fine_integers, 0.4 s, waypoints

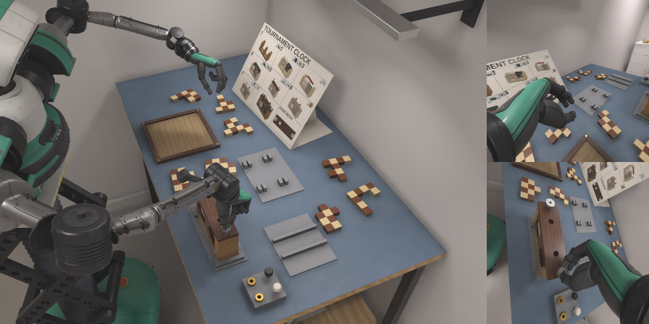R 516 -121 156, -8 -25 -97, 36 90 -26, 10, tips 16 33 124, 23 58 124, 6 58 124, -10 43 56, -22 42 51. L 487 404 205, 15 -61 -78, -96 8 -25, 14, tips 15 -32 124, 24 -61 126, 7 -61 125, -10 -40 66, -22 -39 59. Base. Camera 520 -858 1096, 4 71 -70, 100 -5 0
51562,-12060,15614,-5748,-30327,4076,1039,1575,3297,12358,2313,5833,12417,645,5838,12445,-997,4255,5573,-2168,4153,5082,48727,40435,20499,17520,-20668,8633,1385,1532,-3241,12435,2393,-6114,12556,661,-6137,12509,-1003,-4034,6585,-2168,-3859,5914,0,0,0

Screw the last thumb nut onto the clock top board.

51575,-12250,15031,-5752,-30331,4070,0,1591,4110,12052,2265,5597,12338,626,5429,12250,-1010,4279,5537,-2096,4068,5159,48723,40448,20505,17518,-20669,8636,1393,1533,-3172,12449,2393,-6090,12562,660,-6142,12506,-980,-3999,6514,-2145,-3861,5924,5,-5,-1
